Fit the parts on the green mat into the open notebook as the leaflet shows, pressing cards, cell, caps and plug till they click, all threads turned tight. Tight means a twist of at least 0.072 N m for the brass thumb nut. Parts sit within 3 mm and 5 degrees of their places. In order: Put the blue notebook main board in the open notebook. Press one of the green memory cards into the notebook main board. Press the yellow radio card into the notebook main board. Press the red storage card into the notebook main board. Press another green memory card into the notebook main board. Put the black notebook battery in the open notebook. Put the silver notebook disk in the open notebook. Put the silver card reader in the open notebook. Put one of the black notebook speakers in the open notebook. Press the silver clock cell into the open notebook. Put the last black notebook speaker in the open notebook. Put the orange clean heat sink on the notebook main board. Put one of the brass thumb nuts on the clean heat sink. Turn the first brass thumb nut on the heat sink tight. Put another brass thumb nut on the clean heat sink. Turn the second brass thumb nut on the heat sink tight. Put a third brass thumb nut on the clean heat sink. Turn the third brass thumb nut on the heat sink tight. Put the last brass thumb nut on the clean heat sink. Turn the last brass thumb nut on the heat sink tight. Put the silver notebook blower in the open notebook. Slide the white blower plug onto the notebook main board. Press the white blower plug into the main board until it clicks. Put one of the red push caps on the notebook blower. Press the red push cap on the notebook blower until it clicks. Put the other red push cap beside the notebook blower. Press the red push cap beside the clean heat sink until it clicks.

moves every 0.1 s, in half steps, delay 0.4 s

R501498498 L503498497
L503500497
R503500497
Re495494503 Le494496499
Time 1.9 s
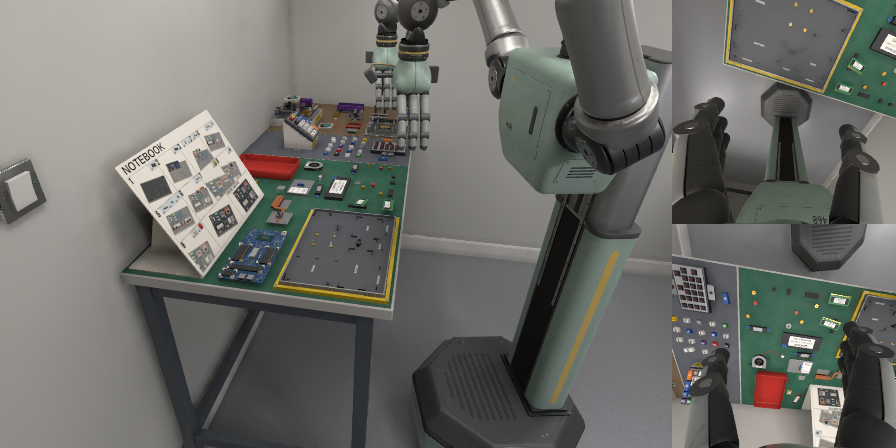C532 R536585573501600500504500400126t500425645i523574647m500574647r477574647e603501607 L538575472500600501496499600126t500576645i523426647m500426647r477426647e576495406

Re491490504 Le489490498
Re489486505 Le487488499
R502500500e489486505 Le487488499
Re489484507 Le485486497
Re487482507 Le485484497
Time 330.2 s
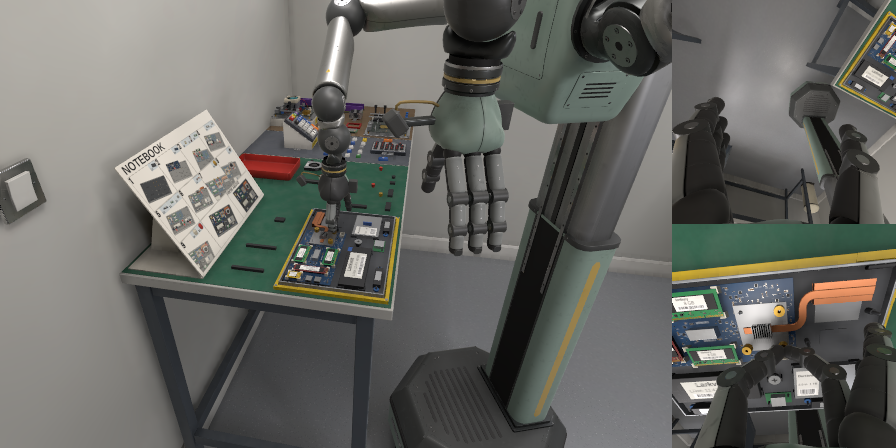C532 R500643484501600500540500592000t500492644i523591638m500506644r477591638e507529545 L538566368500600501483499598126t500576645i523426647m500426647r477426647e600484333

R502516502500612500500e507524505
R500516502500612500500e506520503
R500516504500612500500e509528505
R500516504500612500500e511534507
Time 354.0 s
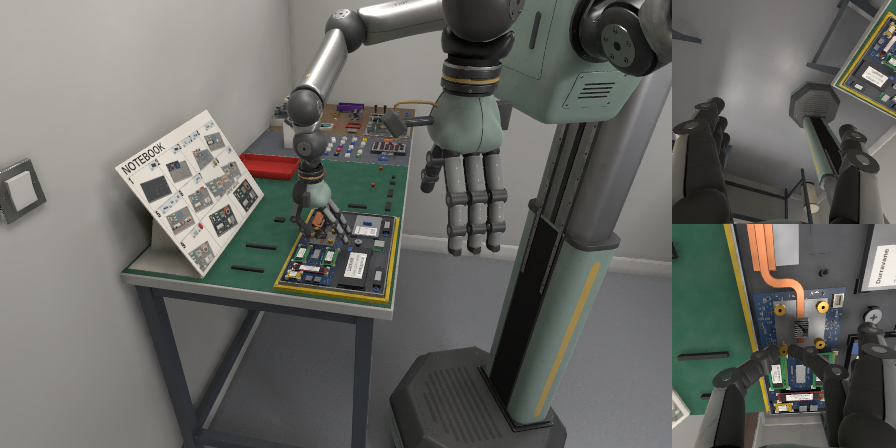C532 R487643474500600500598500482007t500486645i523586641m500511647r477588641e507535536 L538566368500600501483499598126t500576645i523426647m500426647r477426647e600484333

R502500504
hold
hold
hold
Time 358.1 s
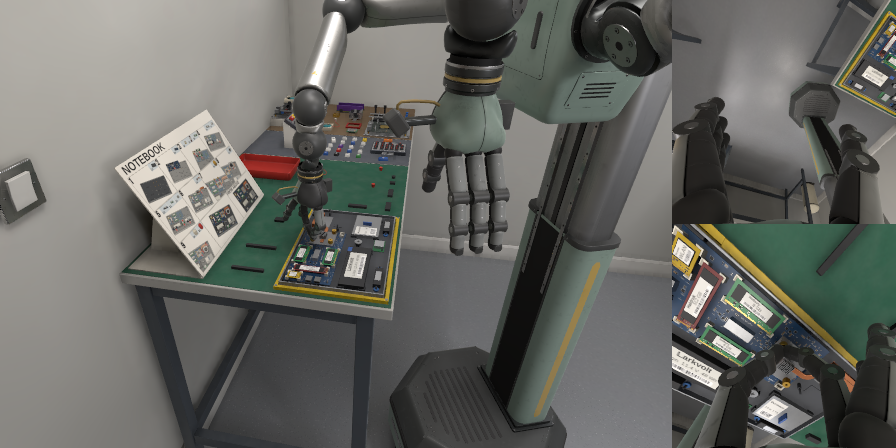C532 R487643474500600500459500591000t500492645i523593637m500506645r477591637e505525531 L538566368500600501483499598126t500576645i523426647m500426647r477426647e600484333

R504518502498612498500
R504518502500612500500
R502518502500612500500e506530497
R502518500500612500500e506522497
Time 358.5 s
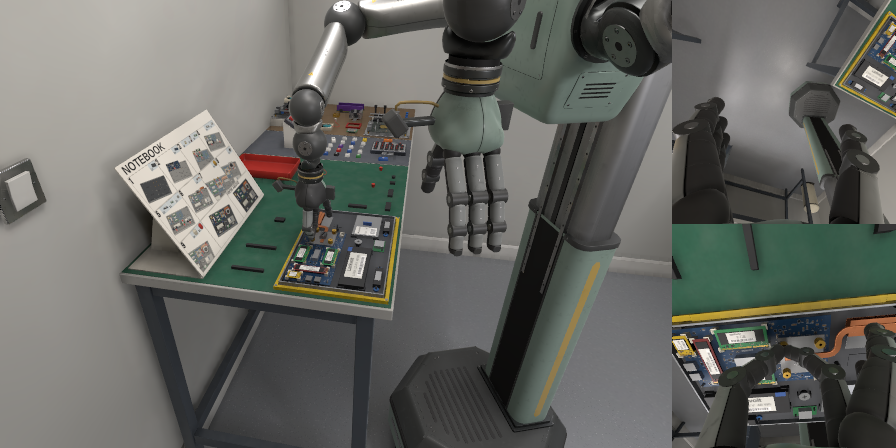C532 R487643474500600500541500591000t500492645i523591638m500506645r477591638e506533535 L538566368500600501483499598126t500576645i523426647m500426647r477426647e600484333

R502518502500614500500
R502518502500614500500
R502518502500614500500
R500518502500612500500
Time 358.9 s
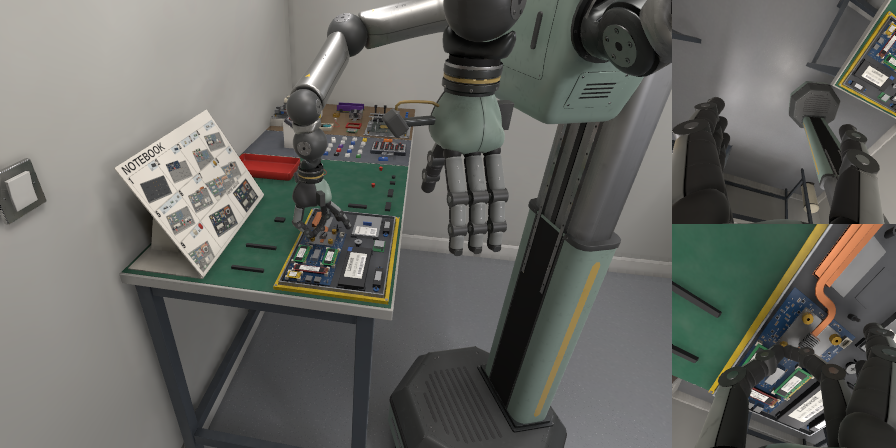C532 R487643474500600500595500532000t500492645i523590638m500506645r477591638e507538537 L538566368500600501483499598126t500576645i523426647m500426647r477426647e600484333

R500518502500612500500e506516499
R500518502500614500500e504510498
R500518504500614500500e502506496
R500518504500612500500e504510500
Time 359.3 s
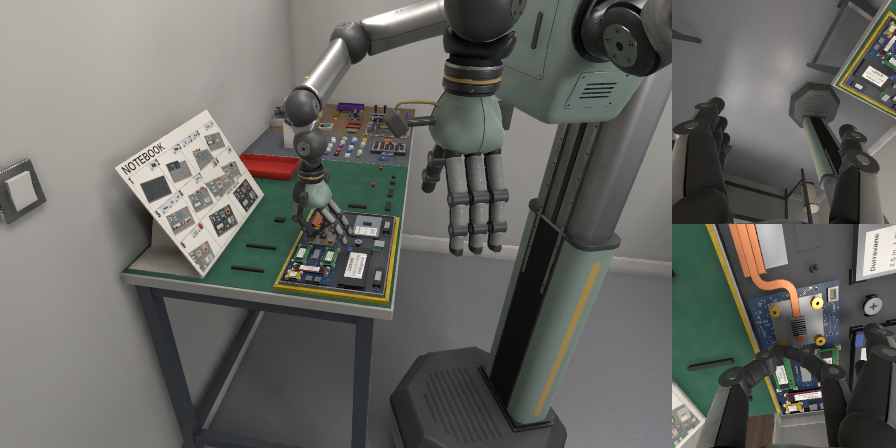C532 R487643474500600500587500451000t500492645i523590638m500506644r477591638e509544538 L538566368500600501483499598126t500576645i523426647m500426647r477426647e600484333

R500518504500612500500e504510498
R501518506500614500500e502508498
R501518506500612500500e502508498
R501518506500612500500e504512498
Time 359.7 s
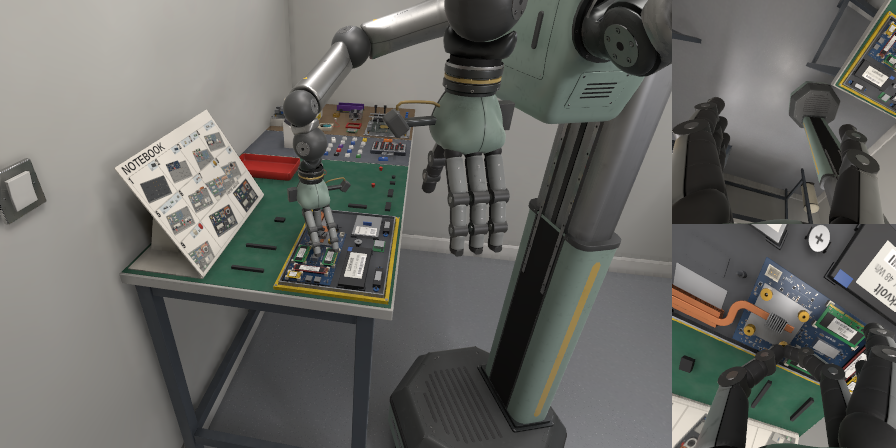C532 R487643474500600500522500402000t500492645i523590638m500505644r477591638e509544538 L538566368500600501483499598126t500576645i523426647m500426647r477426647e600484333

R503518506500614500500e502506496
R503518508500588500500e500502496
R503518506500542498500e502508496
hold
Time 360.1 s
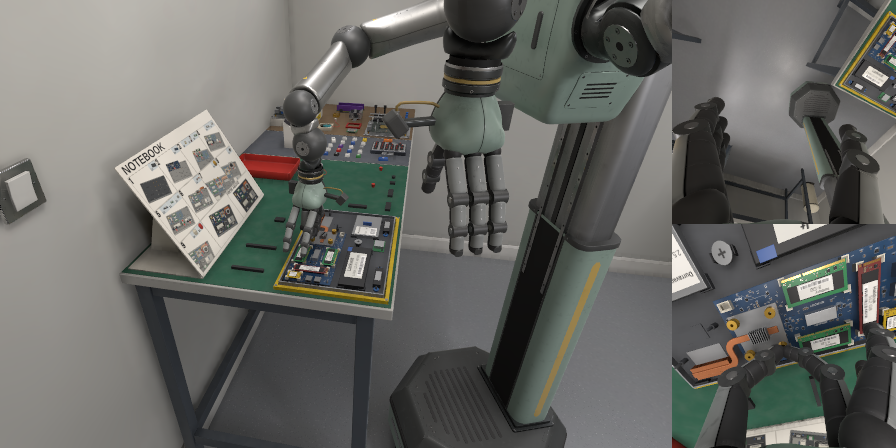C532 R487643474500600500442500419000t500492645i523590638m500505644r477591638e509544538 L538566368500600501483499598126t500576645i523426647m500426647r477426647e600484333

hold
R505504506
R505494506502494500500t500502499i500503498m500499501r500503498e496484498
R503494506500456500500t500499500i500508495m500502501r500507495e489466493
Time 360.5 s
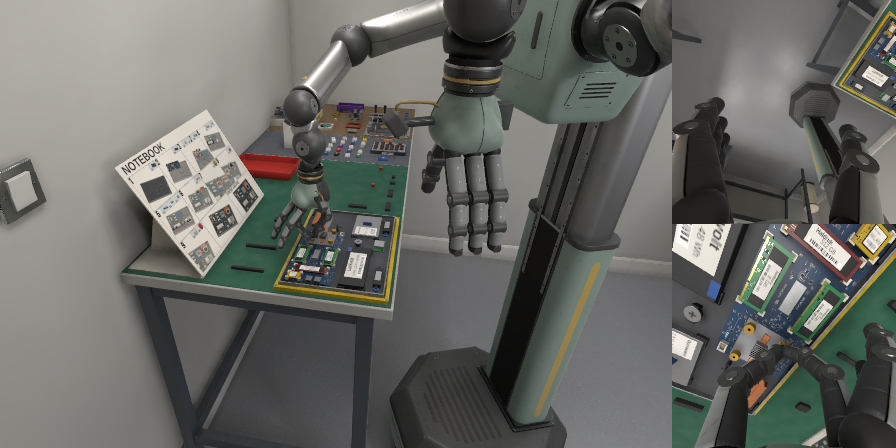C532 R486643474501600499410500457000t500491645i523590638m500504644r477591638e509544538 L538566368500600501483499598126t500576645i523426647m500426647r477426647e600484333

R502494504500414500500t500497500i500510493m500505501r500511492
R504496502500394502500t500497500i500509493
R504498500498390502500t500503499m500498500e493472489
R502498502500390500500t500502499m500498499
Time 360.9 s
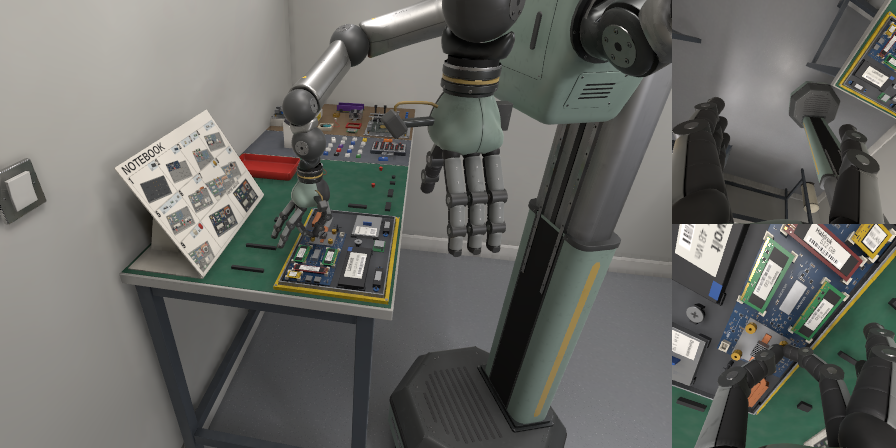C532 R487642474501600500413501451000t500491645i523592637m500506646r477592637e508540538 L537566368500600501483499598126t500576645i523426647m500426647r477426647e600484333

R500498502500390500500t500505498i500500499m500494498r500497502
R500500502500390500500i500498501r500495504e494472484
R500498502500390500500t500503499i500497502r500494505
R500498502500388500500i500499501r500495504e494468477
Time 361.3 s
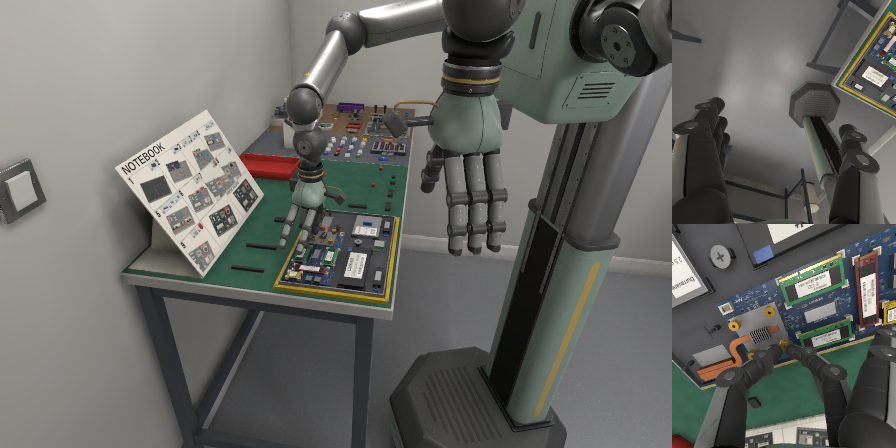C532 R487642474500600500474500403001t500490645i523600631m500508647r477602630e506533536 L538565368500600501483499598126t500576645i523426647m500426647r477426647e600484333

R502498502500390500500i500501499r500494504
R502498502500392500500r500495503
R502498502498390500500i500501499
R502498502498390500500i500498501r500499501
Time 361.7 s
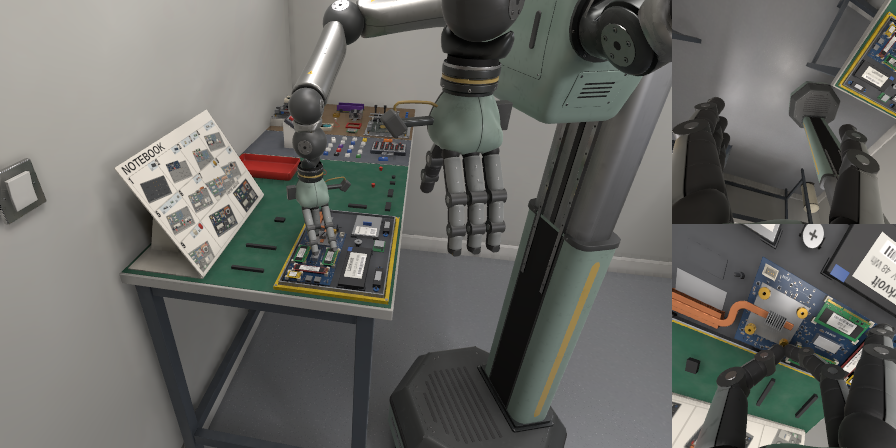C532 R487642474500600500555500416000t500492644i523595636m500507646r477597634e505527532 L538566368500600501483499598126t500576645i523426647m500426647r477426647e600484333

R502500502500392500500i500497502r500499501e501494492
R502500502500392500500i500497502e499504494
R500500504500390500500i500497502e500504496
R502498502500390500500e500504496
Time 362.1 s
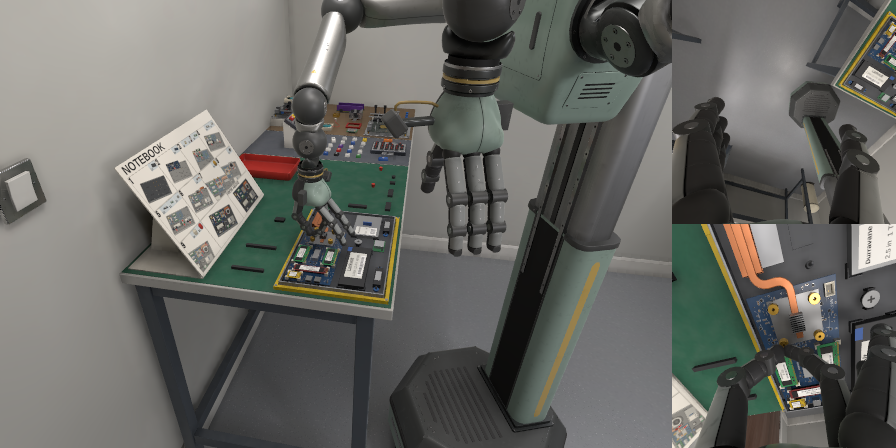C532 R487642474500600500599500485000t500492644i523596635m500507646r477591637e504520529 L538566368500600501483499598126t500576645i523426647m500426647r477426647e600484333

R502498502500390500500e500504496
R502500502498390500500e500502498
R502498502498390500500e500500498
R502498502500390502500e499502494
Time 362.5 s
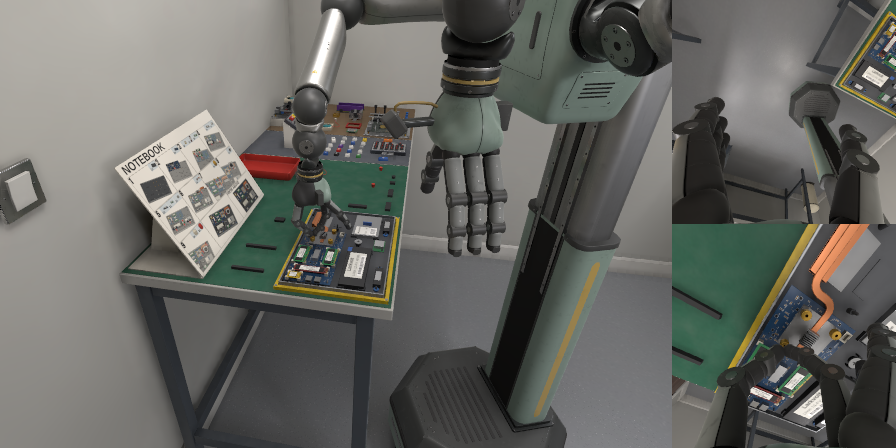C532 R487642474501600500578500563000t500492644i523592637m500507646r477591638e504521529 L538566368500600501483499598126t500576645i523426647m500426647r477426647e600484333

R502502504500398502500e500508498
R502512502500436500500
R500522502500488500500
R502518500498542500500
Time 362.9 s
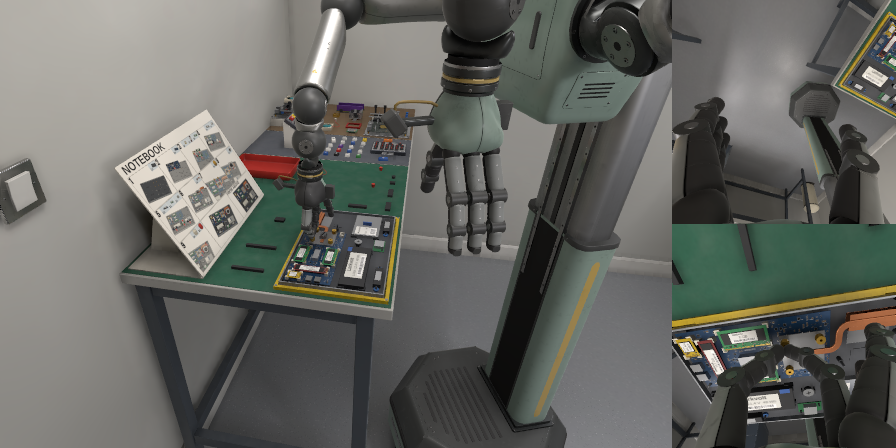C532 R487642474501600500505500600000t500492644i523591638m500507646r477591638e504520529 L538566368500600501483499598126t500576645i523426647m500426647r477426647e600484333

R502516500498588500500
R502516502500608498500
R502516502500612498500
R502516502498614500500
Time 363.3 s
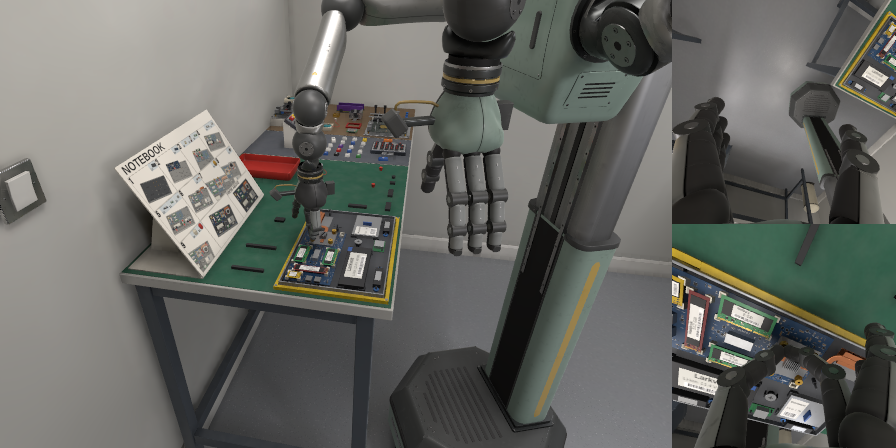C532 R487643475500600500474500596000t500492644i523591638m500506644r477591638e505523529 L538565368500600501483499598126t500576645i523426647m500426647r477426647e600484333

R502516502498612500500
R502516502500612500500
R502516502500614500500
R502516502500612500500e509534505
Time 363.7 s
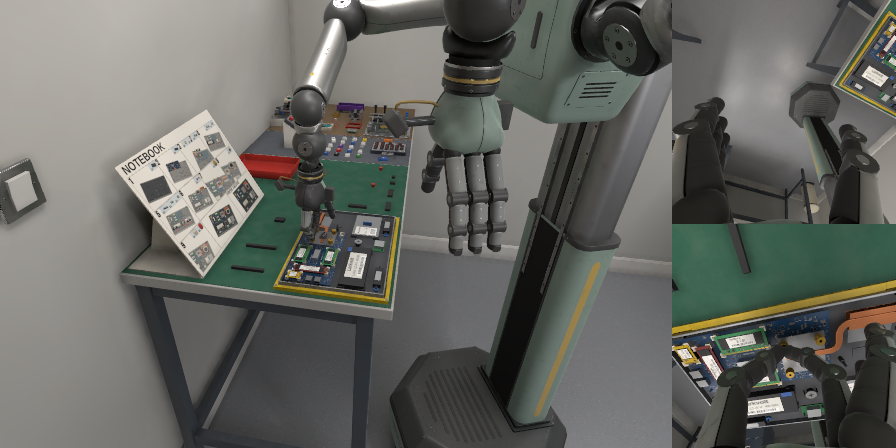C532 R487643474500600500550500587000t500492644i523591638m500506644r477591638e506530534 L538566368500600501483499598126t500576645i523426647m500426647r477426647e600484333

R502516502500614500500e506524501
R502516502500612500500e506524499
R500516502500610500500
R500516502500612500500
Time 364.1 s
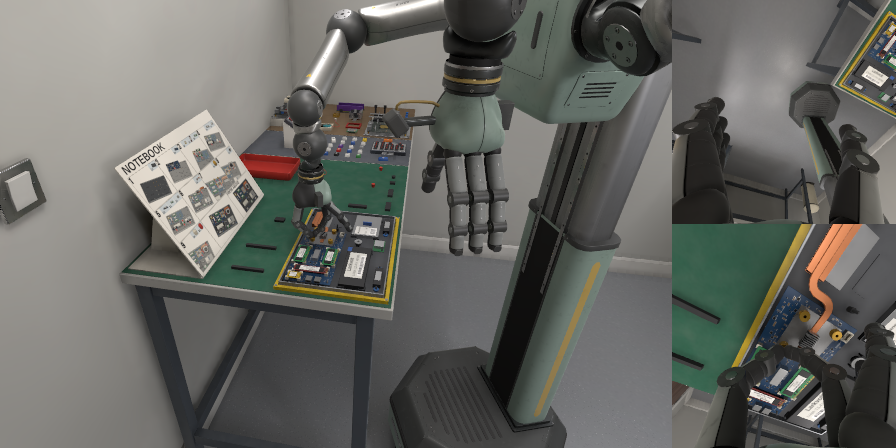C532 R487643474500600500598500521000t500492644i523591638m500506644r477591638e507537536 L538566368500600501483499598126t500576645i523426647m500426647r477426647e600484333

R500516504500612500500
R500516504500614500500e510530503
R500516504500614500500e506516499
R500516504500614500500e502506496
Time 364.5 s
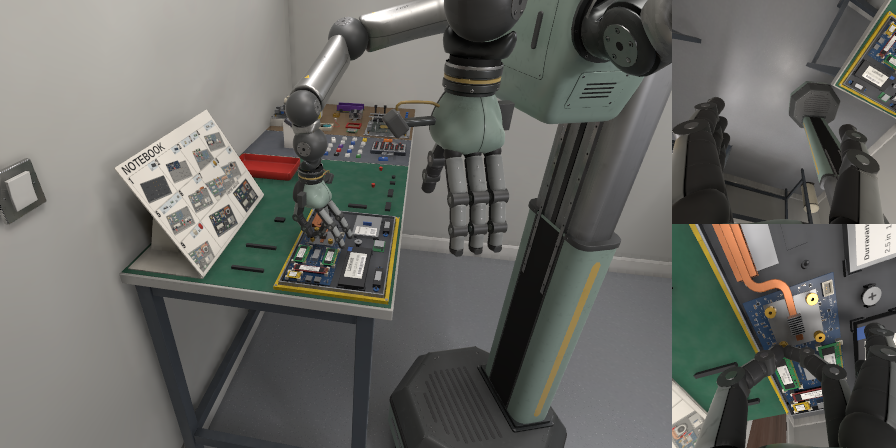C532 R487643474500600500582500442000t500492644i523591638m500506644r477591638e509542537 L538566368500600501483499598126t500576645i523426647m500426647r477426647e600484333

R501516506500612500500e502508496
R503516506500612500500e502508498
R503516506500612500500e502508496
R503516506500612500500e502506496
